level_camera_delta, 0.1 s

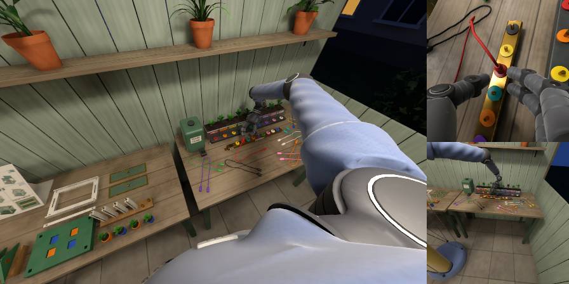R 260 814 787, -34 80 -49, -57 24 78, 28, tips 0 -25 176, 15 24 178, -15 27 178. Base. Camera 1735, 0 75 66, 100 0 0

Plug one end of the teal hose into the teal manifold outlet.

R508454508502500501498t500500500i500500500m500497500 B500500500
